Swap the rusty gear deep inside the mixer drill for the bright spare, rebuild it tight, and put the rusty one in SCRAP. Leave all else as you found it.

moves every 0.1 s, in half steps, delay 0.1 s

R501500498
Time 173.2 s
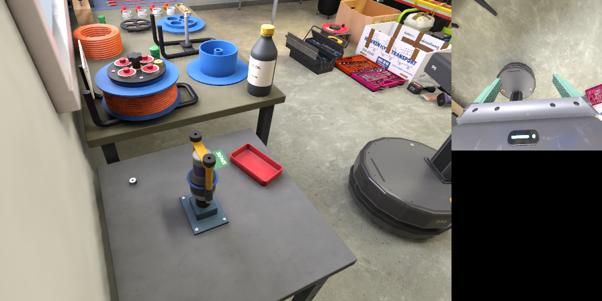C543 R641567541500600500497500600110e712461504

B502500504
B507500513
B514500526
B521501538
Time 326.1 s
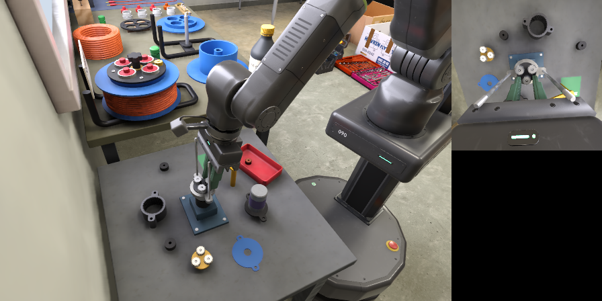C543 R495620350484598493458500591026e556486367

R502498501
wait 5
R500500503
hold
hold
hold
R503484500500500500529
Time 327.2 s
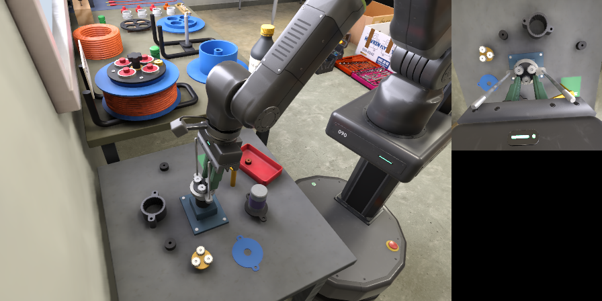C543 R495620351484598493458500591026e556486367

R503468500
R502444501
R500426500
R500416500
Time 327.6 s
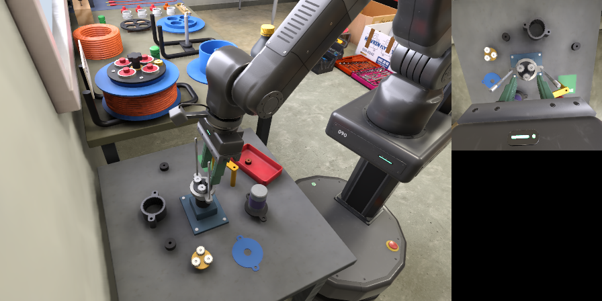C543 R495611351484598493458500591053e560482369

R503414500
R503418500
R500426493501498498500
R499450472501494496500
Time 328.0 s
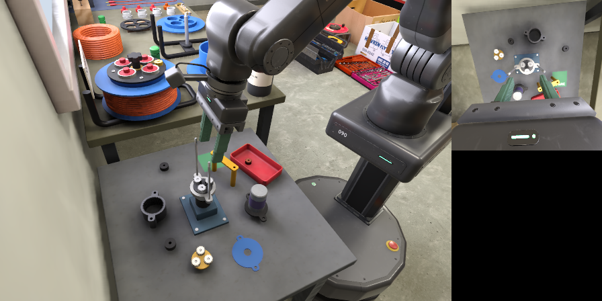C543 R495593350484598493457500590055e570474374

R498480449503490492500
R498504429504486491500
R495522422506484489500
R497550433506486492500
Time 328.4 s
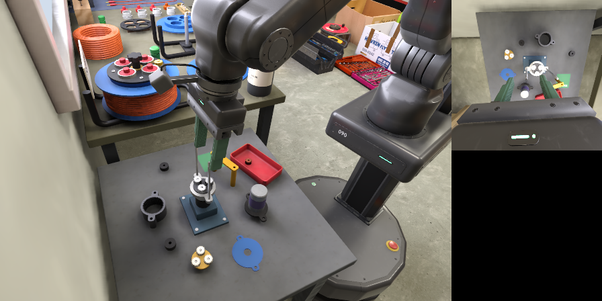C543 R495590338490599494450500586055e570475371

R500576450504490495500
R500592460502492497500
R497596463502494497500
R499598464502494494500
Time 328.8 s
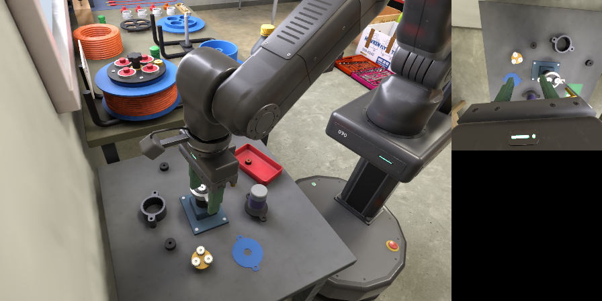C543 R494607327495600497443499582055e561486359

R499594464502492494500
R499590467502492497500
R500580470501494498500
R499558477501496498500
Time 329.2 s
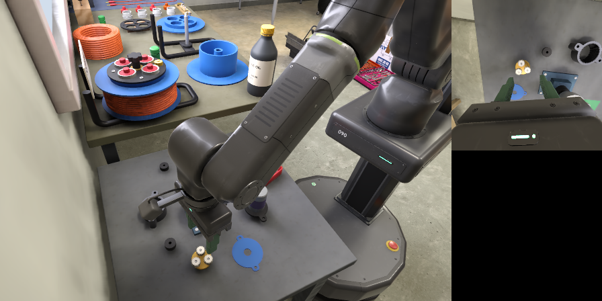C543 R493628319499600499439500579055e553501349

R500534487
R501514496500498500500
hold
hold
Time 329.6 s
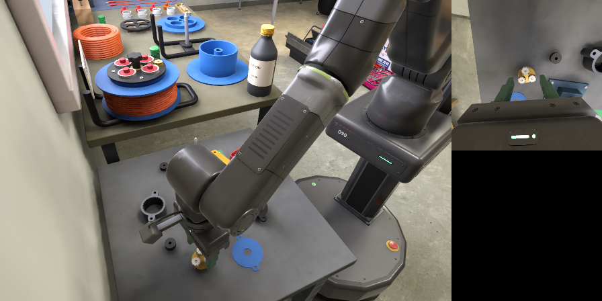C543 R493635316500600500438500578055e550508344

R502506501
R500516500
R500524500
R502528501
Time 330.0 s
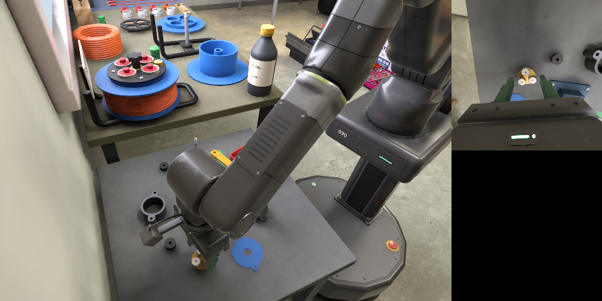C543 R493637316500600500437500578055e549509344

R502522501
R502514501
R502506501
hold
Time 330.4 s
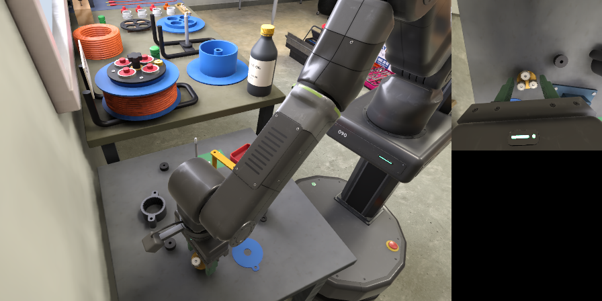C543 R493642316500600500437500578055e548512342

hold
R500498500500500500480
hold
hold
R502498501
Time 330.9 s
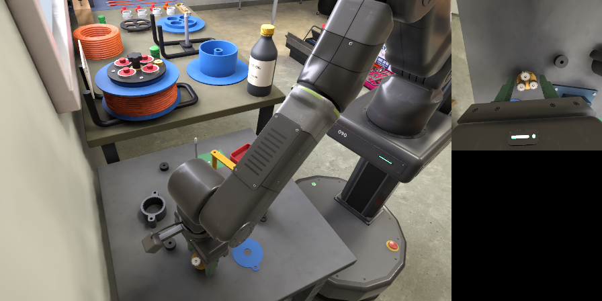C543 R493642316500600500437500578052e548513342

hold
hold
hold
hold
R495486504500498500500
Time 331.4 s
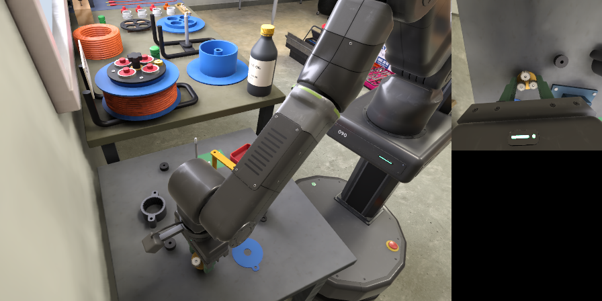C543 R493642316500600500437500578042e548513342

R488470509500496500500
R478444516500490500500
R469422525500484500500
R463406533500480500500
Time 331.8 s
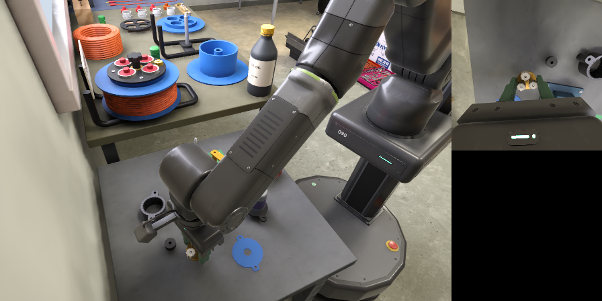C543 R489633319500600500433500574042e548509345

R464404538500476500500
R468406546500472500500
R474406553500468500500
R487406558500464500500
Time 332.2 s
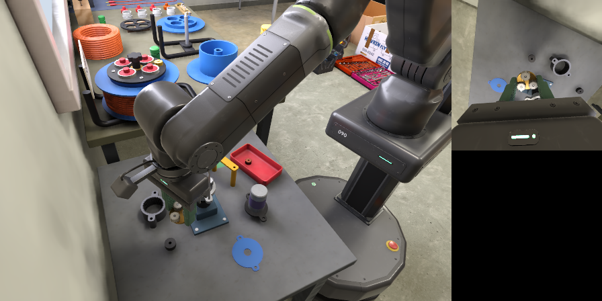C543 R482613328500600500420500560042e550499355

R502408558502464501500
R520410557502466501500
R532418554500468500500
R537446547500472500500
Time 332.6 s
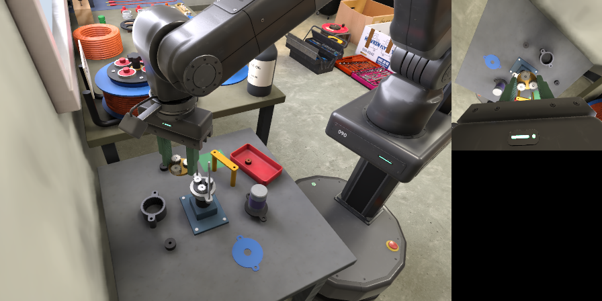C543 R483593340499600500407500537042e556486365

R535484536501478498500
R527532525501486498500
R520568517500490500500
R516588512500494500500
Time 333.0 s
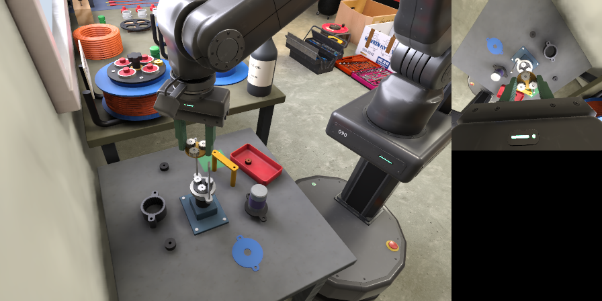C543 R489594347500600500403500522042e561480370

R514588508500496500500
R509566504
R505540504500498503500
R502518501
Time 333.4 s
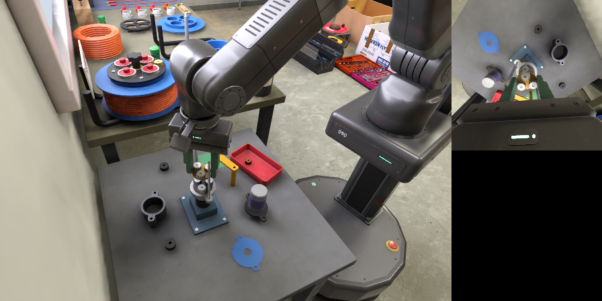C543 R492611349500600500402500519042e555486367

R503504500500500500500
hold
hold
R502510501
R502520501
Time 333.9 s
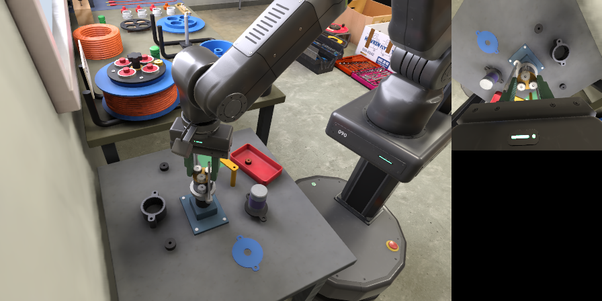C543 R492612349500600500402500519042e554487366

R502524501
R502520501
R502510501
hold
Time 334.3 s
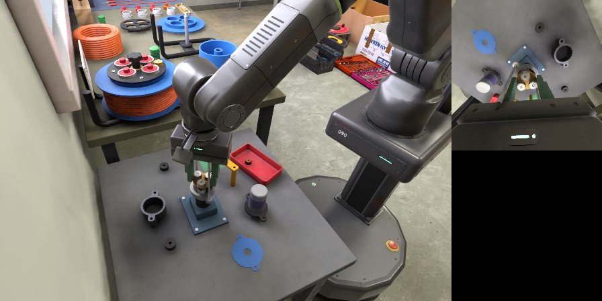C543 R492617349500600500402500519042e552490365

hold
R500500500500500500513
hold
hold
hold
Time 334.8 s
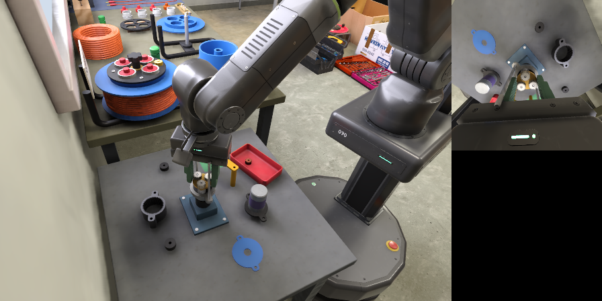C543 R491618349500600500402500519054e552490365

hold
hold
R503484500499500502525
R502468501
R498452503500502500500
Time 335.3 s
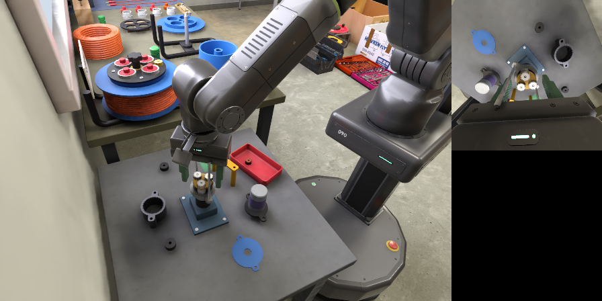C543 R491617349500600500402500519076e552489365

R488446509500504500500
R464464518500512500500
R439490525500520500500
R421514519501526498500
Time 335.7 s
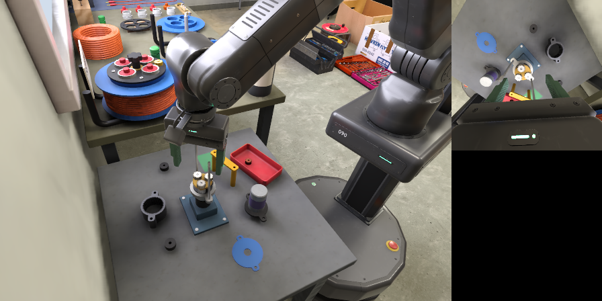C543 R488607351499600500403499524080e554486369

R418528504500528500500
R432554492500524500500
R450578483500520500500
R462588477499516502500
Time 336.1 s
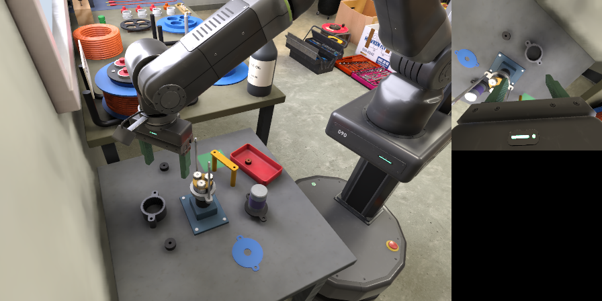C543 R471614352500600500409500542080e542498368

R469582475499512502500
R477560481500508503500
R485536487502506501500
R496514492
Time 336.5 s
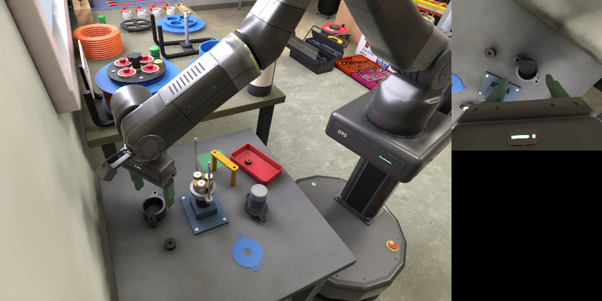C543 R463632348500600500414500550080e534514363

hold
R503496500499500502500
hold
R502500501
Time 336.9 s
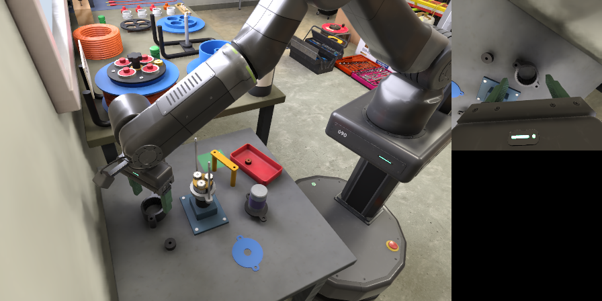C543 R463633347500600500414500552080e533516362

R500506500
R500512500
R500522500
R500530500
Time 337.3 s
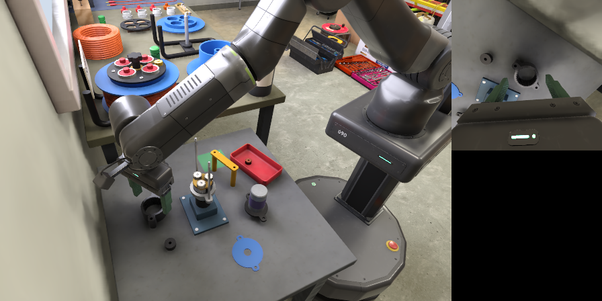C543 R462635347500600500414500552080e532517362

R503526500
R503516500
hold
hold
